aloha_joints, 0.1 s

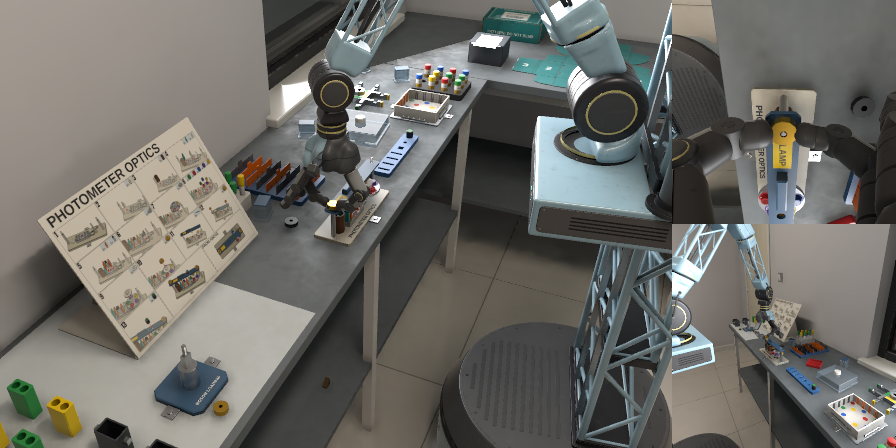R joints -5 29 12 123 -11 29 37, 577 140 91, 0 1 -100, 98 -21 0, 18, tips 0 -22 157, 30 102 174, 0 20 160, -30 96 175. Torso joints 493. Base. Camera 255 1297 888, 22 -79 -58, -97 -25 -1
[-0.090, 0.504, 0.202, 2.145, -0.187, 0.505, 0.640, 0.12, 0.000, -0.022, 0.157, 0.030, 0.102, 0.174, 0.000, 0.020, 0.160, -0.030, 0.096, 0.175, 0.493, 0.000, 0.000, 0.000]

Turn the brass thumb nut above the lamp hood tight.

[-0.122, 0.500, 0.164, 2.145, -0.149, 0.503, 0.746, 0.02, 0.000, -0.004, 0.147, 0.030, 0.109, 0.170, 0.000, -0.011, 0.140, -0.030, 0.095, 0.176, 0.493, 0.000, 0.000, 0.000]
